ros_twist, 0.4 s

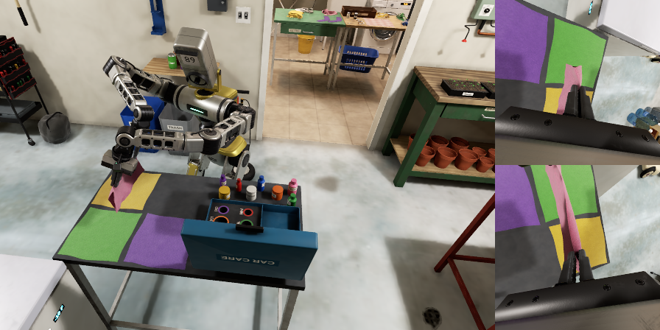R 458 -80 232, 32 -23 -92, 36 -87 34, 8. L 603 -20 230, 32 -23 -92, 35 -87 34, 2. Base. Camera 1083 795 1040, -67 -36 -65, -50 87 4

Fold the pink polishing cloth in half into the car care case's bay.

right_twist: {linear: {x: 0.000, y: -0.002, z: -0.001}, angular: {x: 0.00, y: 0.00, z: 0.00}}
right_gripper: {position: 0.005}
left_twist: {linear: {x: 0.001, y: -0.001, z: -0.001}, angular: {x: 0.00, y: 0.00, z: 0.00}}
left_gripper: {position: 0.000}
cmd_vel: {linear: {x: -0.055, y: 0.004}, angular: {z: -0.327}}
